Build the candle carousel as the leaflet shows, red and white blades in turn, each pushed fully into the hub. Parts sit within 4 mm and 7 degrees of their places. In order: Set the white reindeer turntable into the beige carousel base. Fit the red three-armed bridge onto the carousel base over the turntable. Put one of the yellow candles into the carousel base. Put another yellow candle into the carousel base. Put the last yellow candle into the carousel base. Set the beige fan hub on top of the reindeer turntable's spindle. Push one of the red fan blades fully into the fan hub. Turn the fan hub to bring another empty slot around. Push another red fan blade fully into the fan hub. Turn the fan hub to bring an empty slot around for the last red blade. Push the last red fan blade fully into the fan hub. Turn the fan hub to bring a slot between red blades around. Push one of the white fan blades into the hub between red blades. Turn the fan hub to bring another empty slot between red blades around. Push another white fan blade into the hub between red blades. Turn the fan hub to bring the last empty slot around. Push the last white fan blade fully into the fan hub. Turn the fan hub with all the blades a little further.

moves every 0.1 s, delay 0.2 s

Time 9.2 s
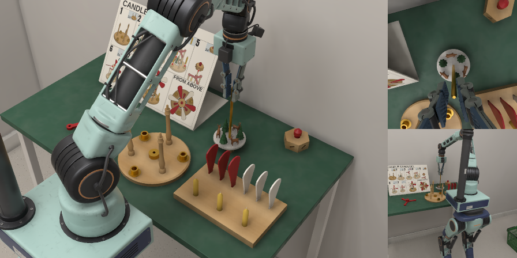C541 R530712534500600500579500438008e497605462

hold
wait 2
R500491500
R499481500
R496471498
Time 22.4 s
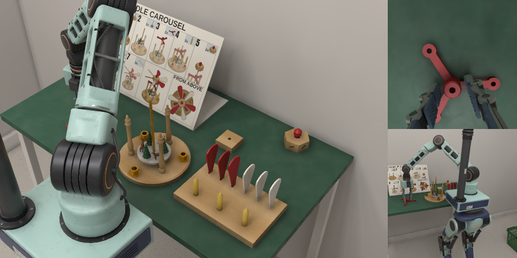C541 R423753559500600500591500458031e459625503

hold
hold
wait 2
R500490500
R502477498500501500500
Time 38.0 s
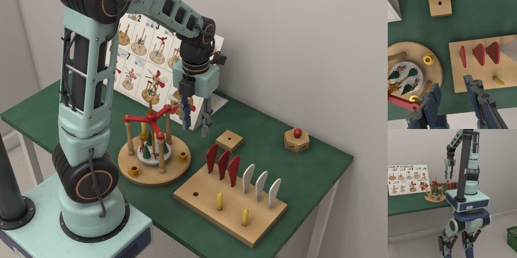C541 R507712492499600500584501445042e465586439

R521525457499506500500
R520525460499504500500
R518524464499503499500
R512521475
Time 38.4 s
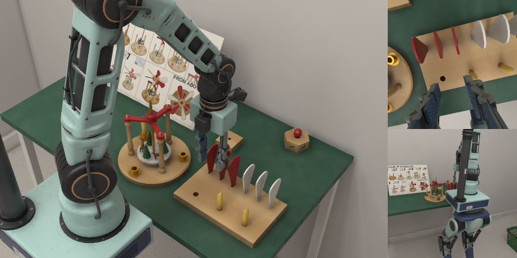C541 R516723474499600501578501437042e471587437

R506517487
R502509495
hold
hold
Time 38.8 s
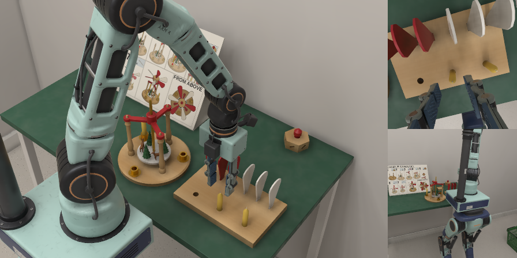C541 R519730466500600500577500436042e477589437

hold
R500507501500500500486
R500515501
R500522500
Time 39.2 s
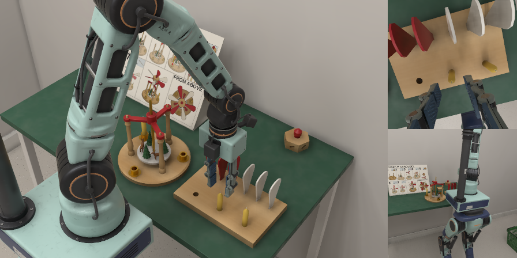C541 R519731466500600500577500436042e478589438

R500525500
R500522501
R500517500
R500509500
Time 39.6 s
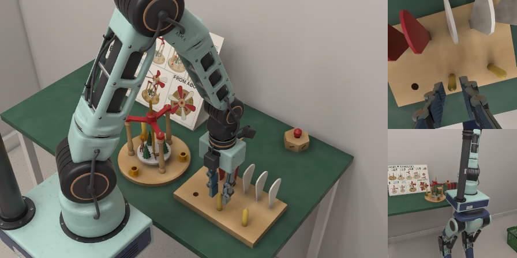C541 R519742466500600500577500436028e487593442

hold
hold
R500499500500500500472
hold
hold
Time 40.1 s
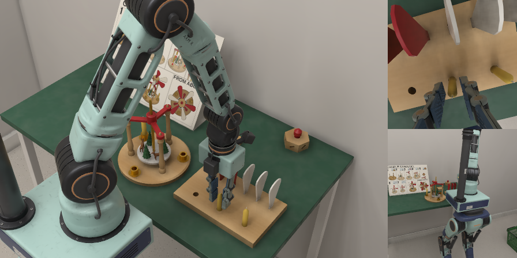C541 R519744466500600500577500436028e489594443

hold
hold
hold
hold
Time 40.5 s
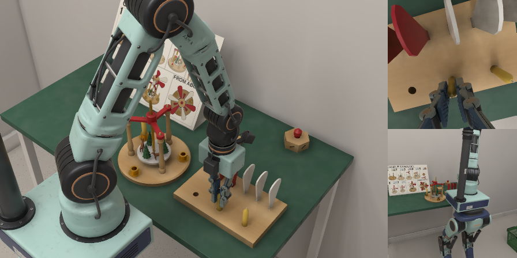C541 R519744466500600500577500436013e489594443

hold
R500491500
R499481501
R496471504500501500500
R492466510500503500500
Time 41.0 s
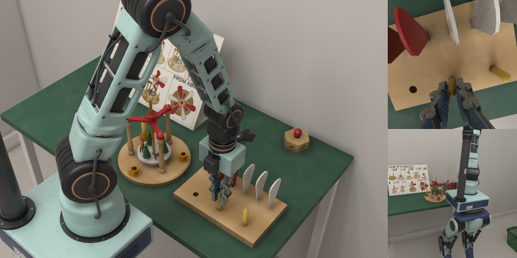C541 R519739466500600500577500436013e485592441

R485465521500505500500
R478468531500507501500
R473472538500509501500
R472478541500509501500
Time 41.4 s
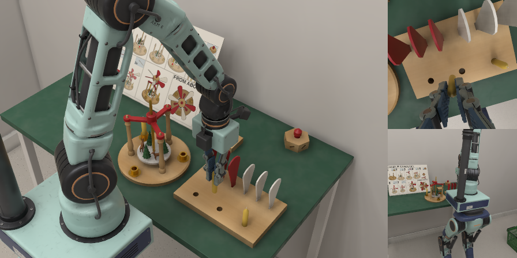C541 R512723477501600500571499430013e470587439

R473486545500509501500
R476496547500510501500
R480506548501510501500
R483515548501509500500e523511528
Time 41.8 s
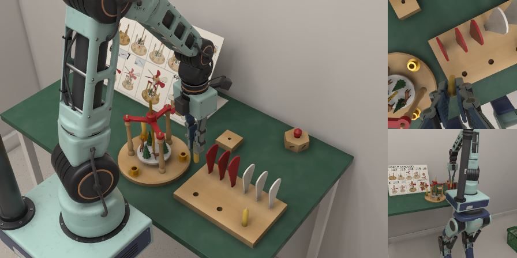C541 R502718494501600498561498421013e467587443

R488523541501507500500
R492528532501506500500
R496527518
R498522506
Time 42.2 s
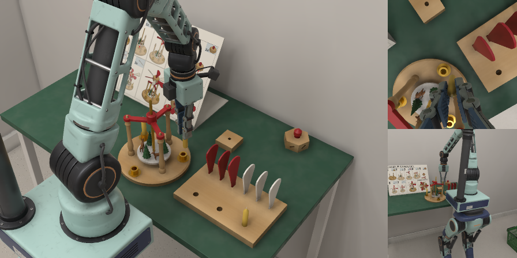C541 R496727512500600498552498414013e477593457

R500513500
R500504500501500500500
R500500500
hold
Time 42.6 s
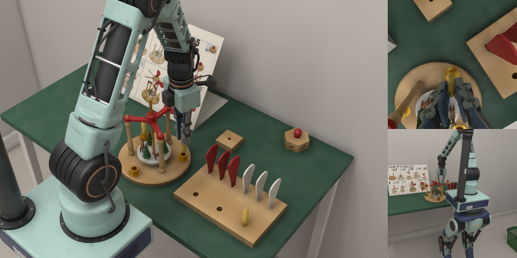C541 R496733514501600499551499414013e479595461

R500501500
R500504499
R499508499500500501500
R499510499
R500510500
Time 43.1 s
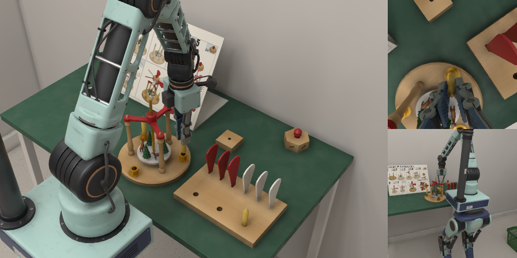C541 R496735513500600499551499414013e480596462

R500510500
R500511499
hold
R500502500
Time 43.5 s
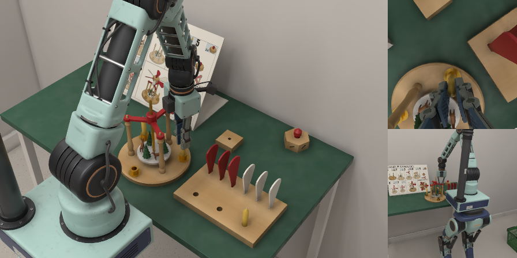C541 R496739513500600499551500414013e482598464

hold
hold
R500502499500500500513
hold
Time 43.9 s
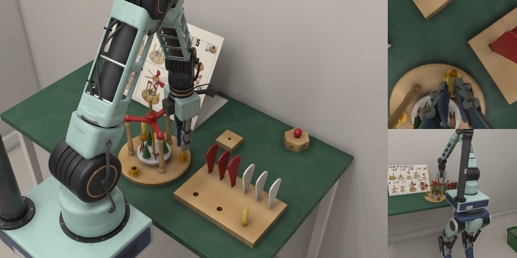C541 R496740513500600500551500414013e482598465

hold
hold
hold
hold
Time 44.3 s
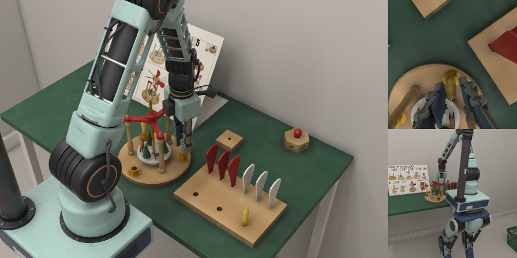C541 R496740513500600500551500414026e482598465

hold
hold
hold
R500490500500500500516
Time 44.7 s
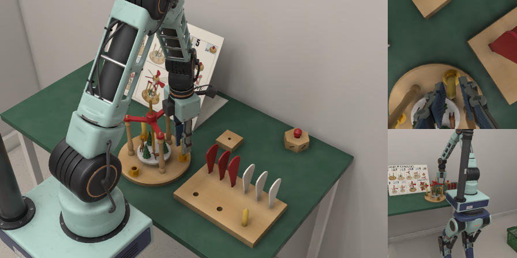C541 R496740513500600500551500414026e482598465

R500479500
R501472499
R502471497
R508472489500498500500
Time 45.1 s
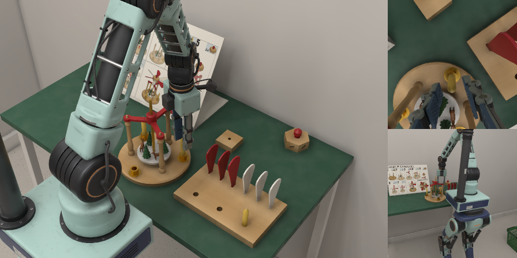C541 R496733513500600500551500414042e479595460

R515473479500496500500
R521472469500495500500
R525472464499494500500
R527475461499494500500
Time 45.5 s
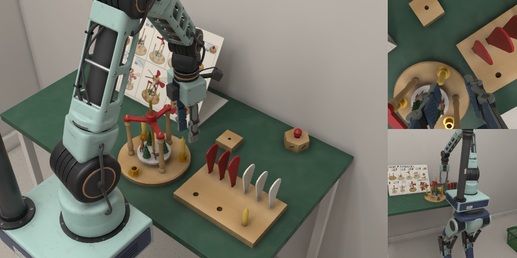C541 R503719503500600501556500417042e472589448

R528479459499494500500
R529487457499493500500
R530496455499492500500
R529506455499492500500
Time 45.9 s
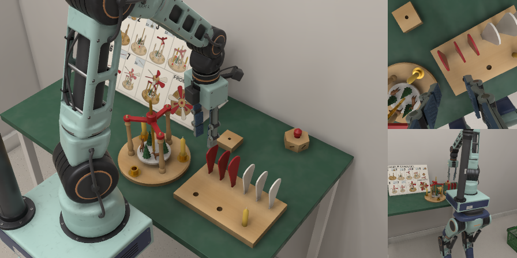C541 R513711487500600501563500422042e465586438

R528512456499493499500
R528516457499493499500
R528520458499493500500
R525525463499494500500
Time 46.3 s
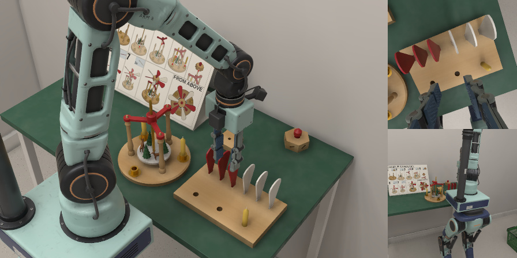C541 R526715467500600501572501430042e469586435

R521529469499494499500
R513528481
R505523492
R501513498499499499500
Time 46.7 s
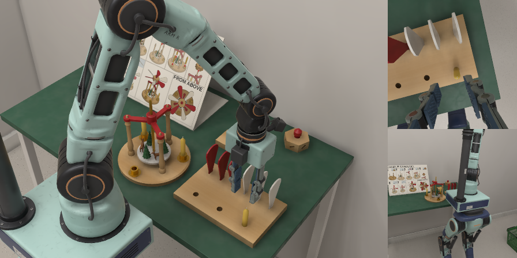C541 R534727454499600500577501436042e481590434

R500504500
hold
hold
R500507501500500500486
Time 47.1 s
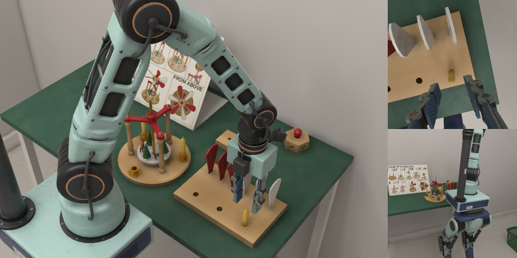C541 R534730454500600500578500437042e484591434

R500515501e514505499
R500522500
R500524500
R500522501
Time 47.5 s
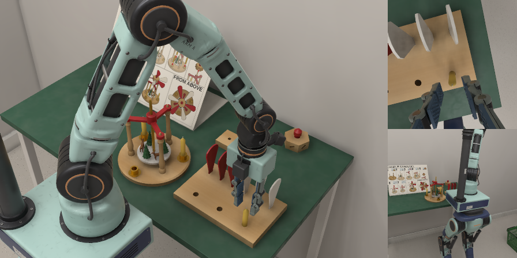C541 R534736454500600500578500437028e489593435

R500517500
R500509499
hold
hold
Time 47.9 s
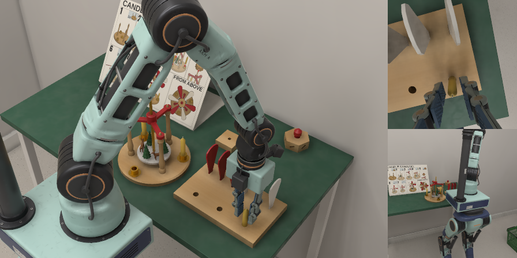C541 R534744454500600500578500437028e496597436

R500500500500500500472
hold
hold
hold
hold
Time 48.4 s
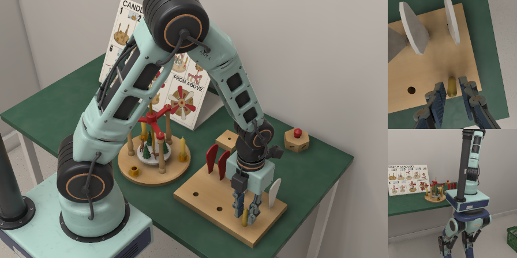C541 R534744454500600500578500437015e496597436

hold
hold
hold
R500491500
R499481501
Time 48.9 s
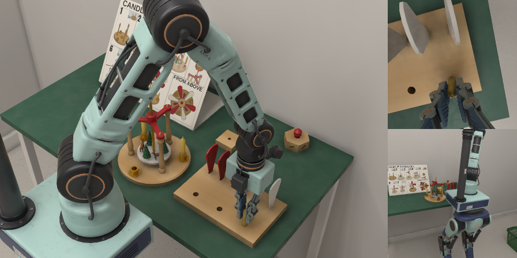C541 R534744454500600500578500437013e496597436

R494473503
R488471506
R476472512
R465475517
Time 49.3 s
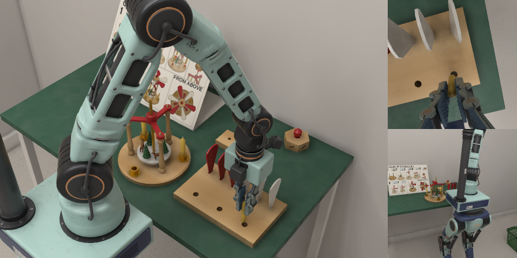C541 R532733455500600500578500437013e485591435

R458480517
R454483517
R453490518
R454496521
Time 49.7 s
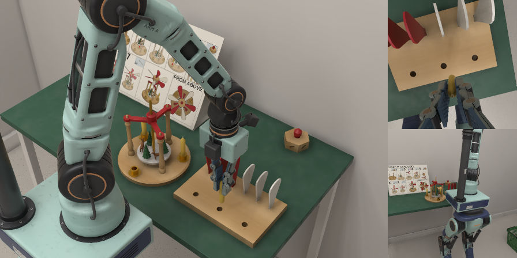C541 R512723463501600499578499437013e466585434

R455500525
R457503529500500501500
R459505532
R460507532
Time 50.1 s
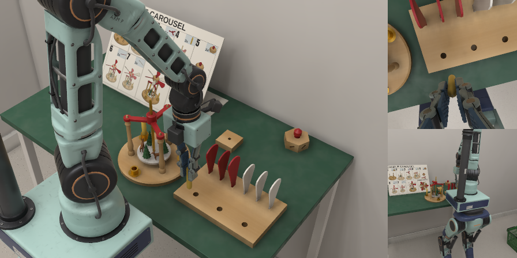C541 R493723475501600498577498437013e456584434

R458508531
R457508531
R459508532
R460509532
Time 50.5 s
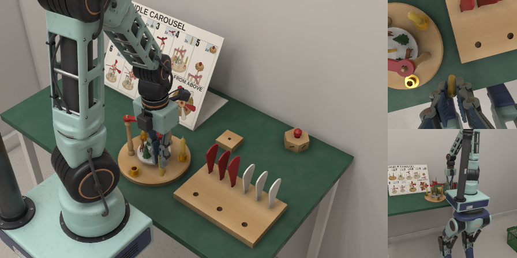C541 R475726488502600498578497437013e458585439

R466509528
R474510520
R485512512
R494514505
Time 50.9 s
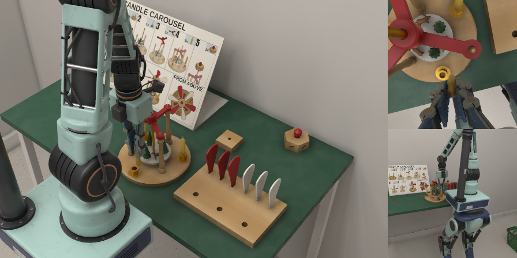C541 R462730498501600498578498437013e462587449

R499509502
hold
hold
R500504501
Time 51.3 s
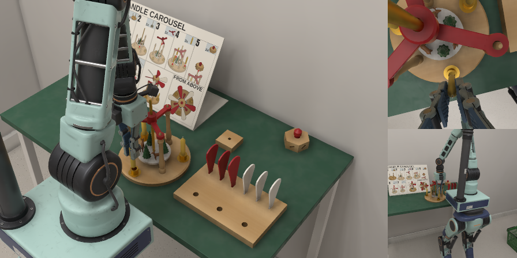C541 R461733499501600499578498437013e465589453

R501508501
R501510501
R500510500
R500510500501500500500
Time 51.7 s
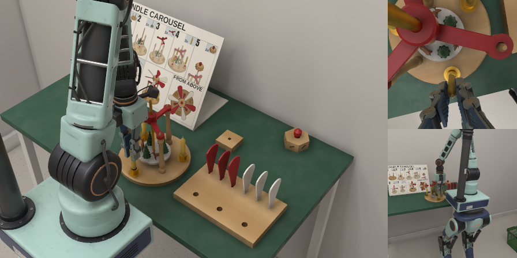C541 R462736499501600498578498437013e466590456

R500510499
hold
hold
R500501500
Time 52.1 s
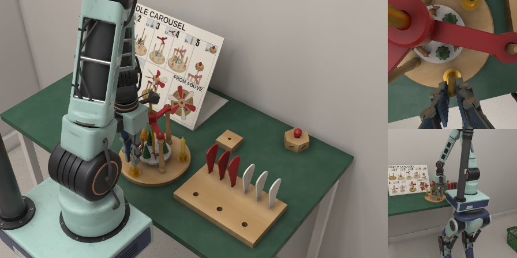C541 R462740499501600499577499437013e467591460

hold
R500501500500500500513
hold
hold
hold
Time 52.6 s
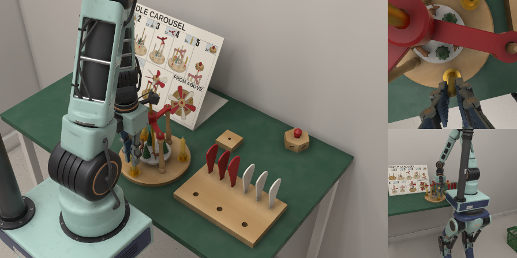C541 R462740499501600499577499437020e467591460

hold
hold
R500489500500500500522
R500478500
R500467500
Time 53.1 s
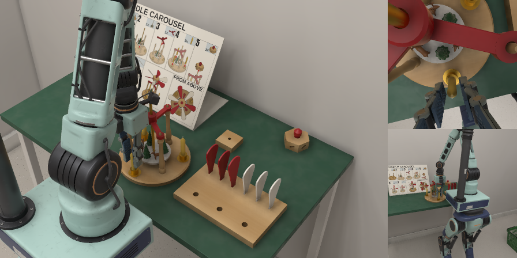C541 R462739499501600499577499437026e467591458

R502458501
R509453500499501500500
R517454499499502500500
R529461499500503500500
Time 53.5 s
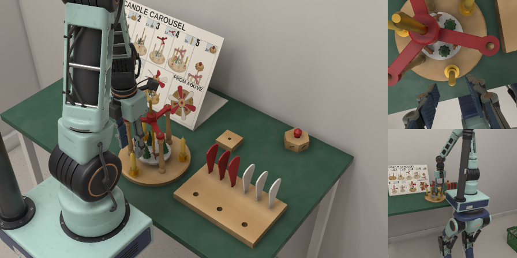C541 R463724499501600500577499437048e457585441

R540470498500504500500
R548481499499505500500
R552492501499505500500
R553501506500506500500
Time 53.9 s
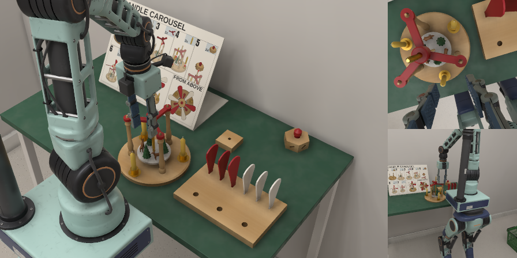C541 R476708499501600500574500433048e451584434

R552507512500507500500
R550512517500506499500
R547514519500504499500
R548515520501503499500e543515520
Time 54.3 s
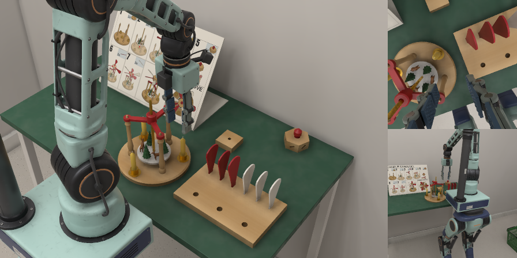C541 R501710503499600499567500426048e467586443

R548516520501503499500
R548516520501503499500
R547515520
R547514519
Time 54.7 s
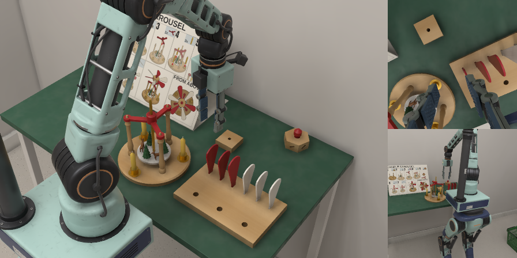C541 R522716511499600500563500423048e485594452

R547514519501501499500
R547515519
R548515519
R547515519
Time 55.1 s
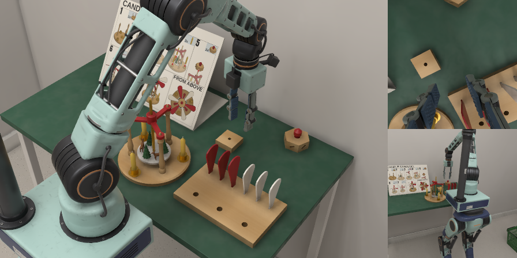C541 R540722518499600500563501422048e500606460

R547515519
R548516519
R546516518
R543515517
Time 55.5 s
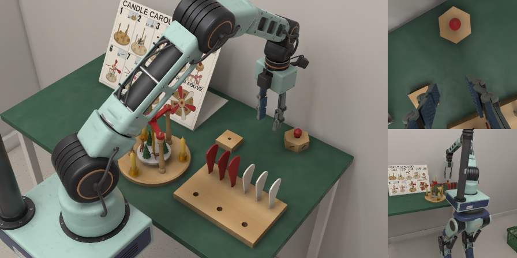C541 R562729526499600500563501422048e512622467

R537514515
R524514510
R513512506
R505507502
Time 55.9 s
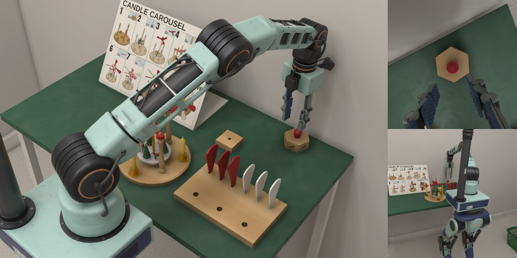C541 R580736533499600500563501422048e520641474

R501502501500500499500
hold
hold
R500509500500500500490
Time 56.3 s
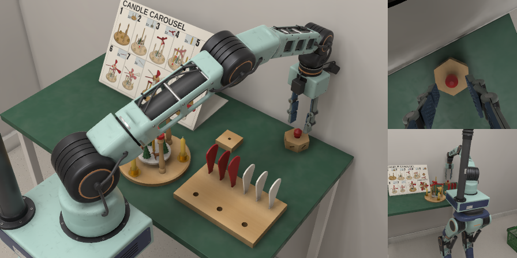C541 R581738533500600500563500422048e520643475

R499519500
R499523500
R499521500
R500513500
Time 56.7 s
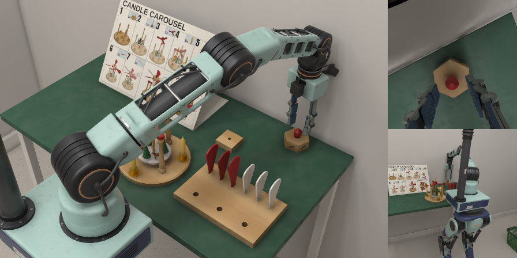C541 R581744533500600500563500422048e521646476

hold
hold
hold
hold
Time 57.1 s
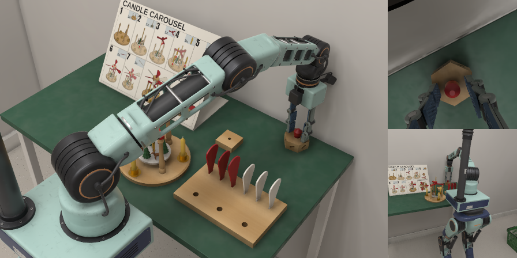C541 R581747533500600500563500422038e521647476

hold
R500500500500500500462
hold
hold
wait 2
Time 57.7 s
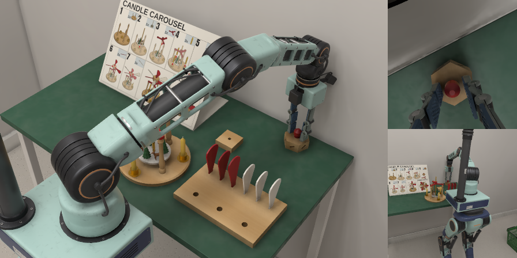C541 R581747534500600500563500422027e521647476

hold
hold
hold
R499490500
R496479499e498485493
